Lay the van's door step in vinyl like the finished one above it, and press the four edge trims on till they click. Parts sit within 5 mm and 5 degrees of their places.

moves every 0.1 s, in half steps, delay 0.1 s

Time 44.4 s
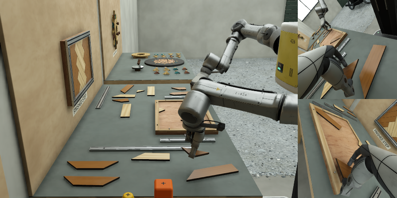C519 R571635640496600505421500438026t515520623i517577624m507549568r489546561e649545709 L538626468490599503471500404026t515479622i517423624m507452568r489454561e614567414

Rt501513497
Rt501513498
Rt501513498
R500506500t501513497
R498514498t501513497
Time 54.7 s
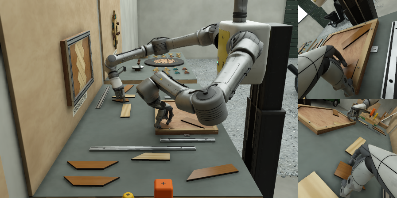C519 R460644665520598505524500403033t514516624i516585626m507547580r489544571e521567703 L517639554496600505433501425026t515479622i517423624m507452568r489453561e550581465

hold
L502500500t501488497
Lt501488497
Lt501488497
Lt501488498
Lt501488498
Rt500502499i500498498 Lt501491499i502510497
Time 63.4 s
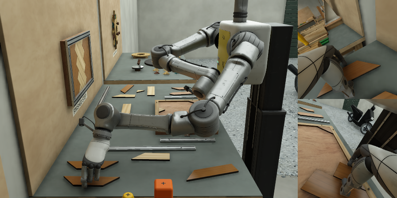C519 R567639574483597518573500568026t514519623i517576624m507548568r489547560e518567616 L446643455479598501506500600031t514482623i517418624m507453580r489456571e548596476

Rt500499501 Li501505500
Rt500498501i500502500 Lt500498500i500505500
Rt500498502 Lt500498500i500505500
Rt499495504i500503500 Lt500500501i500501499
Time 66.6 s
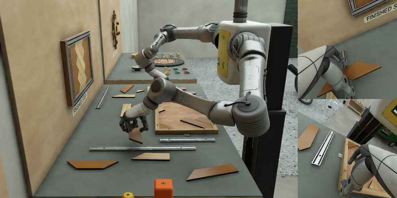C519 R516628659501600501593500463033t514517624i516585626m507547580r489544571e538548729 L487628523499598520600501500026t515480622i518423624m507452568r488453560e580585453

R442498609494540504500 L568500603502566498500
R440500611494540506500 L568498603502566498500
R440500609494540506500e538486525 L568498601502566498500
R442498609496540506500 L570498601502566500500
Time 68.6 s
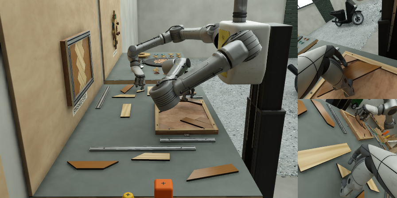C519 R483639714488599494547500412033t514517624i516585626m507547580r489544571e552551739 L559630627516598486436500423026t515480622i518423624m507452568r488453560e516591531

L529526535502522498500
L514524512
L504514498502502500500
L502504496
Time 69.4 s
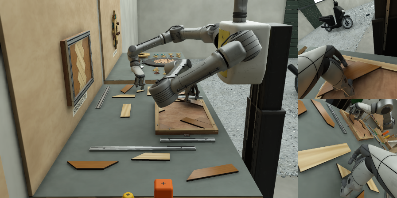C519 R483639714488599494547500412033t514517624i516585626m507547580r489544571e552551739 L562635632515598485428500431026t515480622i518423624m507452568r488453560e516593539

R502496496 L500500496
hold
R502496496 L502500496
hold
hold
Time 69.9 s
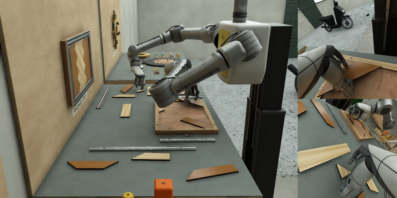C519 R483639713488599494547500412033t514517624i516585626m507547580r489544571e552551739 L562636631515598485428501431026t515480622i518423624m507452568r488453560e516593538

R502510496t500501499i500498498 L504502498500498500500
R500522496t501505499i500495498 L504506496502496500500
R500524496 L504508496
R500516498i500496499 L502506496
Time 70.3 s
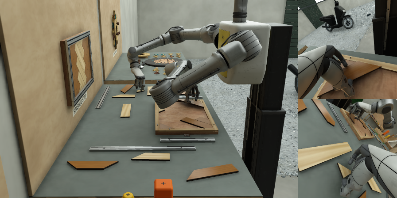C519 R483642713488599494547500412027t515520623i516581624m507547580r489544571e551554738 L563637631516598486429501429026t515480622i518423624m507452568r488453560e517594537

R502508498 L502506498
L502506500
Rt500501499i500499500 L504504500
L504502500
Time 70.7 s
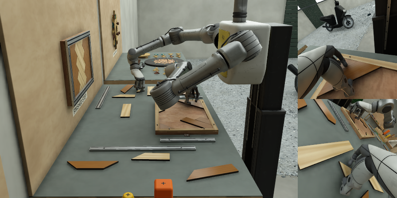C519 R483644713488599494547500412025t515522622i517579623m507547580r489544571e551555738 L563638631516598486429501429026t515480622i518423624m507452568r488453560e518595537

Rt500501499 L504500500
Ri501497500
Ri500500501
Ri500501500
Rt500501501i500499500 Lt502490499i500510497
Rt501504501i501495500 Lt501497500i500503499
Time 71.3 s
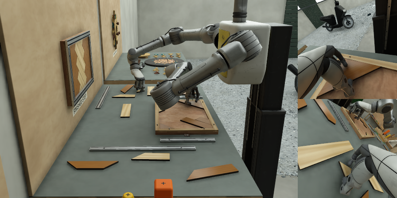C519 R483644713488599494547500412024t515523622i517578624m507547580r489544571e551555738 L563639631516598486429501429026t515480622i518423624m507452568r488453560e518595538

Lt500501500i500499500
Rt501505500i500495500
Rt501505500i500495500 Lt500501500
Rt501505500i500495500 Lt499504502i499494500m500501505r500502504
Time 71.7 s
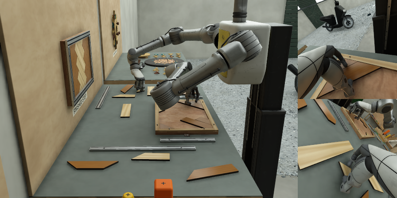C519 R483644713488599494547500412016t516527622i518572624m507547580r489544571e551555738 L563639631516598486429501429027t515480623i518422624m507452568r488453560e518595538

Rt500501499i500498499 Lt499504503i499493501m500502508r500501505
Rt500504499i501496498m500500498r500500499 Lt499503502m500502508r501501506
Rt500505498i501495497m500500496r500500497 Lt500500499m500500507r501501506
Rt500507499i501494498 Lt500499499r500501505
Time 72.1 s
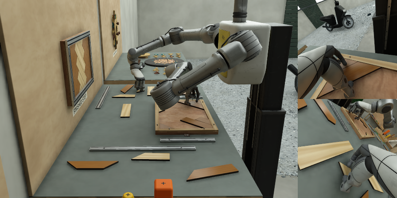C519 R483644713488599494547500412015t516527622i518571624m507547579r489544571e551555738 L563639631516598486429501429033t514484625i517416625m507454576r489455566e518595538

Rt501508498i501493497m500500497r500500497 L502498498m500499503r500502504
R502496498t501509498i501492497m500500497r500500497 L502490498
R502492498t500509498m500500497r500500497 L502480498m500500501
R502484498 L502468496r500500501
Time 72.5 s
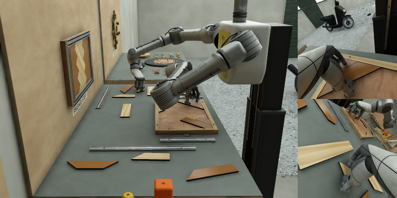C519 R483644713488599494547500412015t516528622i518571624m507547575r489544567e551554738 L563637631516598486429501429033t514483624i517415625m507453580r489457571e517594538

R502476498t501509498m500500497r500501497 L498460492
R502462496 L489460470500496500500
R504450494500500498500t501509497m500500497r500501497 L477468446500492500500
R512442482500496498500t501509497m500500497r500501497e508470506 L469480419500488498500
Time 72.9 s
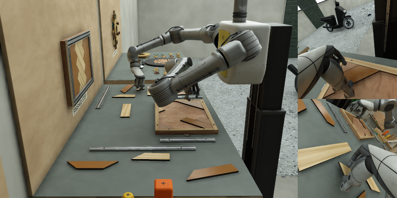C519 R483638713488599494547500412015t516528623i518571624m507547571r489545563e552551739 L561630628516598486431501428033t514483624i517415625m507453580r489457572e515590531

R523444462500492500500e512466508 L462488407500486498500
R541458437500488500500t500509498m500501498r500501498e518470510 L456496395498486500500e520486378
R556474415500484498500e514480508 L454498389498484500500
R568490401500480498500e512488504 L452500385498484500500
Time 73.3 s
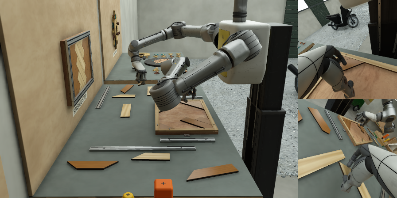C519 R489629704489599494552500415015t516528622i518571624m507548568r489546560e557544742 L553628608518598488438502421033t514483624i517415625m507453580r489457572e520587506

R570494395498478498500e504490500 L450500385498484500500
R572498391498478498500 L450500385498484500500
R570498389498478498500 L450500385498482500500
R570498391500478500500 L450500385498482500500
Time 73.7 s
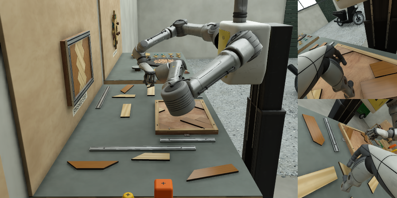C519 R503628683491599492565500424016t516528623i518571624m507548568r489546560e557542742 L543628585519598490448502414033t514483624i517415625m507453580r489457572e532579480

R572498389498478500500 L450500385498484500500
R572498391498478498500 L450500387498484500500
R572500391498478498500e454518473 L450500387498484500500
R570500391500480498500 L450500387498482502500
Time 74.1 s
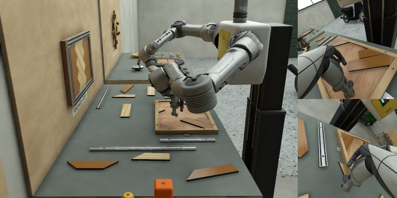C519 R518628660493599491576500435016t516528623i518571624m507548568r489546560e551545739 L533628561520598493460501409033t514483624i517415625m507453580r489457572e547567462

R570498391500480500500 L450500385498482502500
R572498393498478500500 L452500385498484500500
R572498393498478498500t500509497r500501500 L450498387498484500500
R570498393498478498500t500509497e423538429 L450500389498484500500
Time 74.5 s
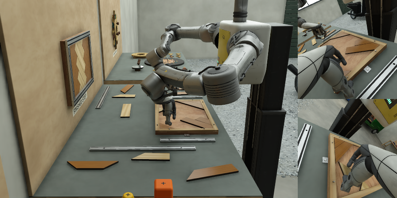C519 R533628638494599490585500447016t516528623i518571624m507548568r489546560e539552729 L523628537521598495471501404033t514483624i517415625m507453580r489457572e559557453

R570498393498478500500t500509497e421538417 L452500389498484500500
R570498393498478500500t500509498e422540405 L452500387498484500500
R572498393500480498500t500509498 L452500387498482500500
R572500393500480498500t500509498 L454506393498482500500
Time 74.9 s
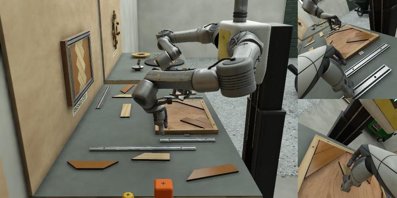C519 R548628616497599490592499461016t516528623i518571624m507548568r489547560e522560709 L513628513521598497483501401033t514483624i517415625m507453580r489457572e566552449

R572500393498478500500t500509497 L456514401498484502500e500498500
R570502397498478500500t500509497 L469530429498490502500
R564508405498480500500t500509497 L483542460498494500500
R553518421498484500500t500509498 L494542484
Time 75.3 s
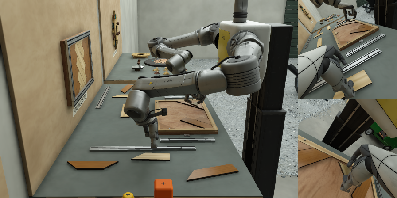C519 R563628594498600490597499476016t516528622i518571624m507548568r489547560e512569681 L505633495521598500493501400033t514483624i517415625m507453580r489457572e567553449

R541528441498488500500t500509498 L500532498
R523532468t500509498 L502516504
R508528492t500509497
R502518502t500509497
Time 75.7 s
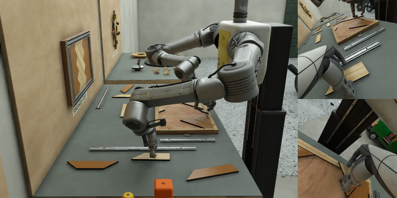C519 R570634584499600490599499483016t516528623i518571624m507548568r489547560e511575669 L505639494522598499494501400033t514483624i517415625m507453580r489457572e566556450

Rt500509497
Rt500509498
Rt500509498
Rt500509498
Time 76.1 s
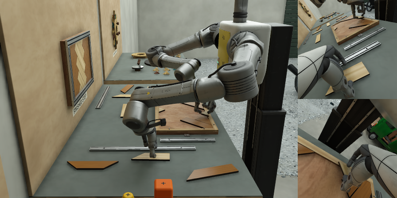C519 R570635584499599490599499483016t516528623i518571624m507548568r489547560e512576669 L505639494522598499493500400033t514483624i517415625m507453580r489457572e566556450

Rt500509497
R502500506t500509497 L502496504
R502500508t500509497 L502496506
Rt500509498
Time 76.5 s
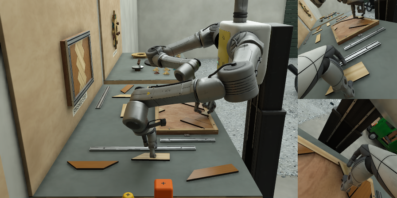C519 R570635584499599490599499483016t516528622i518572624m507548568r489547560e512576670 L505639494522598499493500400033t514483624i517415625m507453580r489457572e566556450

Rt500509498
Rt500509498
Rt500509497
R502502500t500509497 L504500502
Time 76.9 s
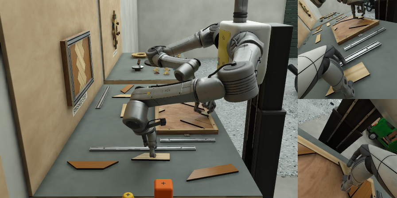C519 R570635584499599490599499483016t516528623i518571624m507548568r489547560e512576670 L505639494522598499493500400033t514483624i517415625m507453580r489457572e566556450

R500508500498498500500t500509497 L504504502500500502500
R500512502t500509498 L506510500
R502510502t500509498 L504514500498500502500
R502506502t500509498 L504516500
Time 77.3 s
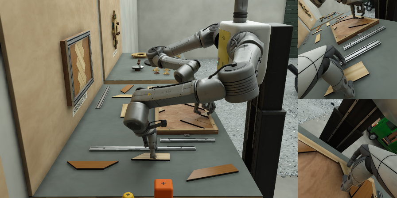C519 R570638584500599489599499484016t516528623i518571624m507548568r489547560e512578671 L505641494521598499493500400033t514483624i517415625m507453580r489457572e566557450

R502504502t500509497 L502514502
R502504500t500509497 L502510502
R504502498t500509497
R504500496t500509497
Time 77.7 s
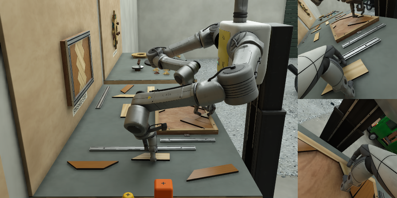C519 R570639584500599489599499484016t516528622i518572624m507548568r489547560e513578670 L505644494521598498493500400033t514483624i517415625m507453580r489457572e566558450

Rt500508498
Rt500508498
Rt500509498
Rt500509497
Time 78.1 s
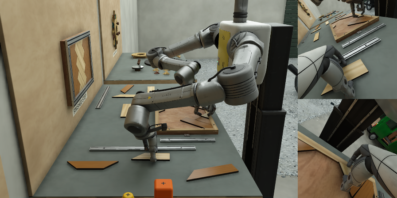C519 R570639584500599489599499484016t516528623i518571624m507548568r489547560e513578670 L505644494520598498493500400033t514483624i517415625m507453580r489457572e566558450

Rt500505498i501495498 Lt501497498i500503499
Rt500501500i500499500 Lt501495498i500505499
Rt500499500i500501500 Li500505499
hold
Rt500498500i500502500 Lt500498500i500504500
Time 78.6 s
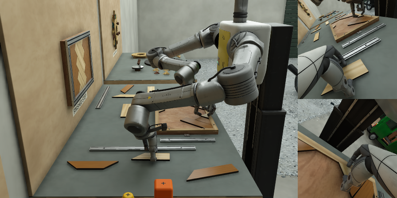C519 R570639584500599489599499484016t516528622i518572624m507548568r489547560e513578670 L505644494520598498493500400027t515479622i517420624m507453580r489457572e566558450

Rt499496500i499505500m500499505r500498504 Lt500503501i501506500
Rt499493500i499508500m500499506r500499505 Lt500501500i501502499
Rt498491502i499510501m500500506r500499506 Lt500496499i501504498m500500498r500500498
Rm500500507r500499506 Lt500494499m500500497r500500497
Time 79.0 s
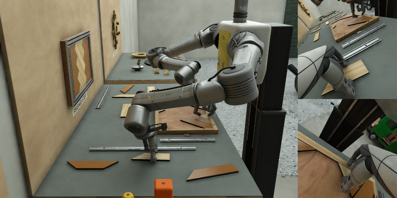C519 R570639584500599489599499484024t515522622i517579624m507547573r489546564e513578670 L505643494520598498493500400027t514481623i517423624m507453580r489457572e566558450

Rm500500506r500499505 Lt501493499i500504499m500500496r500500497
Ri500502501r500498504 Li500505499m500500497r500500497
Rm500500502 Lt501492499i501507499m500500497r500500497
R502496502 Lt501491498i501508498m500500497r500500497
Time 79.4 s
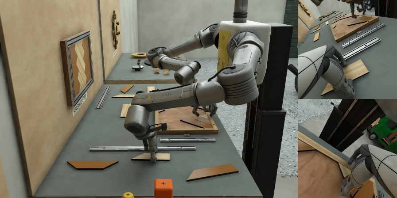C519 R570638583500599489599499484032t514517624i516584625m507547579r489544570e513578670 L505643494520598498493500400026t515480622i517422623m507453576r489456568e566558450

R502490502r500500501 L502496502m500500497r500499497
R502478502 L502492502t501490498i501509498m500500497
R502466504 L502482502t501489498i501510497m500500497r500499498
R494460512500504500500 L502470502t501488498i501512497m500499497r500499498
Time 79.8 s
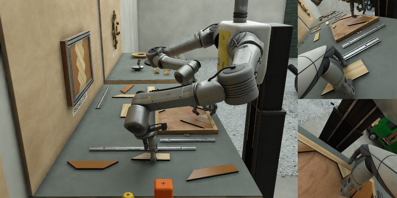C519 R570635584499599489599499484033t514517624i516585626m507547580r489543571e512576670 L505643494521598498493500400026t515479622i517422624m507453572r489456564e566558450

R476462528502510500500 L502456500t501487497i502513496r500499498
R457472547504518500500 L506448506500504500500
R441482563506524498500 L516444524500514500500t501487497m500499498r500499498
R431492573506530498500 L527450544500528500500
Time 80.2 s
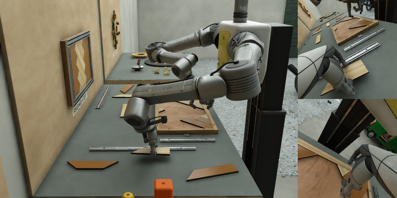C519 R563629590499600491597499475033t514517624i516585626m507547580r489543571e512569683 L506634495520598498491500400026t515479622i517422624m507452569r489454562e567553449

R423496581506532498500 L539464565502544500500e476496510
R418500585508534498500 L551482581502554500500e466512515
R414500586508534496500 L556492591502562498500e456524521
R414500586508534496500 L558496595500564498500
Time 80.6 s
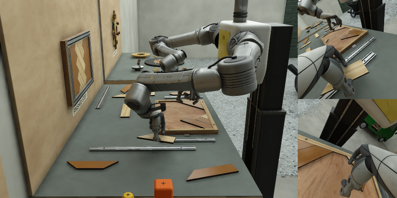C519 R546628607499600496588499453033t514517624i516585626m507547580r489543571e520561706 L514628509518598492460500408026t515479622i517422624m507451568r489454561e562554451

R414498586508536496500 L560496595500564498500
R414498586508536496500 L562498595502564500500
R414498586506534496500 L560498595502566500500
R414500586506534496500 L560498595502566498500
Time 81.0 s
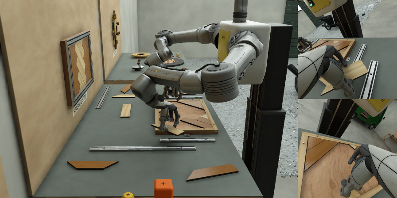C519 R528628624502600500573499432033t514517624i516585626m507547580r489543571e530555721 L525628528513598485423500436026t515479622i517422624m507451568r489454561e549562459

R414500586506534496500e533476537 L560496595502564498500
R414500586506534494500e527474530 L560498595502564498500
R412498586506534494500 L560498595500564498500
R414498586506536494500 L562498593500564498500e412532618
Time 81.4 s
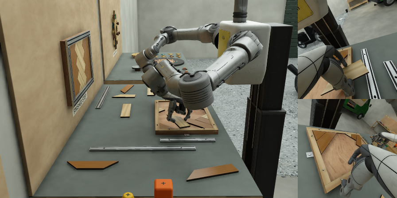C519 R509628642507600502554498416033t514517624i516585626m507547580r489543571e537551728 L537628548505598482402501479026t515479622i517422624m507451568r489454561e532573477

R414498586504536494500 L562498593500564498500e408504632
R414498586504534494500 L560498593502564498500e409484648
R414500586504534494500 L560498593502564498500e419478663
R414500586504534494500 L560498589502562498500e435474673
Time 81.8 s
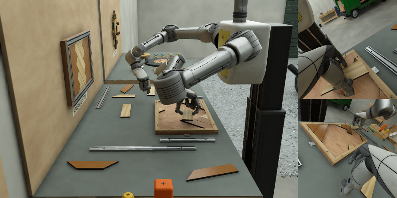C519 R491628660513599503531498405033t514517624i516585626m507547580r489543571e539550730 L548628567497598481403502526026t515479622i517422624m507451568r489454561e513572507

R412498584504534494500 L560502587502560498500e451464679
R415500582504534494500 L555510579500556498500e475480670
R419506579502534494500 L545520565500548498500e496500638
R431520569502528496500 L533528545502534498500e504500598
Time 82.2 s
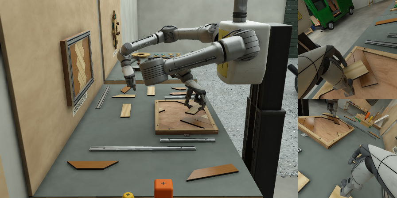C519 R472629678519598500507499400033t514517624i516585626m507547580r489543571e535552726 L559630585490598483423503563026t515479622i517422624m507451568r489454561e506568542

R453534543502520498500 L518530520e503492552
R474544522504512500500 L506524504502504500500e500494516
R490540506 L502512496
R500528498 Lt502489497i501511496
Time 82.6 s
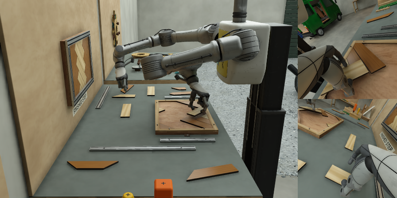C519 R463636687521598498493499400033t514517624i516585626m507547580r489543571e532558722 L562635590488598484430503572026t515479622i517422624m507451568r489454561e506567550

Lt502492498i501508497
L502498500t502494499i501506498
R502498498 Lt502494499m500501501
Lt502494499
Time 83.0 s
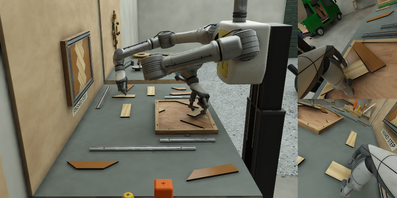C519 R463639687520598498494500400033t514517624i516585626m507547580r489543571e532559721 L562635590488598485430503572027t515479622i517422624m507451568r489454561e506567550

Lt502494499r500500501
hold
R502496494 L502500496
R502494494 L502500494
hold
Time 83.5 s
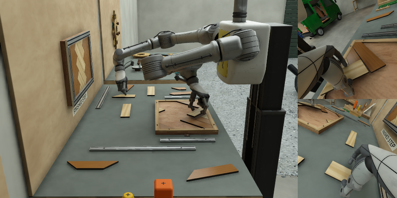C519 R463639686520598499494500400033t514517624i516585626m507547580r489543571e531559721 L562636590488598485430503572026t515479622i517422624m507452569r489454561e506568549

R502496496
hold
hold
Le502512492
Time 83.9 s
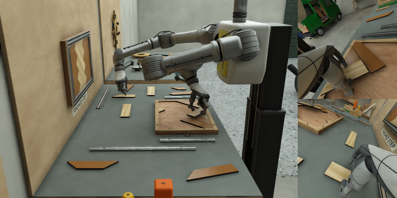C519 R463639686520598499494500400033t514517624i516585626m507547580r489543571e531559721 L562636589488598485430503572026t515479622i517422624m507452569r489454562e506568549

Le508534484
Le514554476
Le512546480
hold
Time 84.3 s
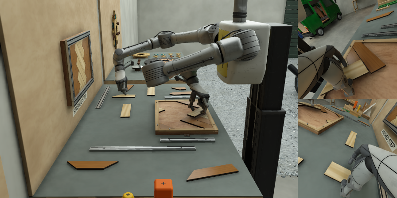C519 R463639686520598499494500400033t514517624i516585626m507547580r489543571e531559721 L562636589489598485430503572026t515479622i517422624m507452569r489454562e509576546

hold
hold
hold
Lt502494499
R504500498 L502500498t502494499
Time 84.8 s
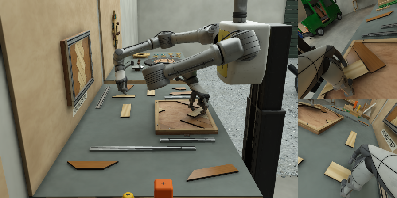C519 R463639686520598499494500400033t514517624i516585626m507547580r489543571e531559721 L562636589488598485430503572026t515479622i517422624m507452569r489454562e509577546

R504506500 L502504498498500500500t502494499e500494506
R506512502500500498500 L502510498496500500500t502494499e498486514
R504514502 L502510500t502494499i500506498e496480516
R504516500 L502506500t502494499e496482512
